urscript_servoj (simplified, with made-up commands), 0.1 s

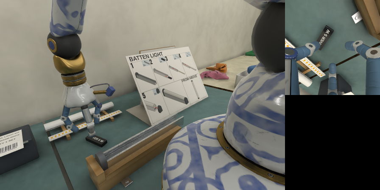R joints 12 37 -5 111 0 32 -90, 477 -129 85, -1 -5 -100, 27 96 -5, 59, tips 0 -38 147, 32 19 146, -33 19 146. Torso joints 584. Base. Camera 218 228 351, 19 -90 -38, -98 -19 -5
servoj([0.2063, 0.6482, -0.0831, 1.9341, 0.0050, 0.5573, -1.5737])
rq_move(149)
set_thumb([0.000, -0.038, 0.147])
set_index([0.032, 0.019, 0.146])
set_middle([-0.033, 0.019, 0.146])
set_torso([0.584])
set_base([0.000, 0.000, 0.0000])

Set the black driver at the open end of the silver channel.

servoj([0.2847, 0.7159, -0.0408, 1.9007, 0.0565, 0.5288, -1.6086])
set_base([0.000, 0.000, 0.0006])
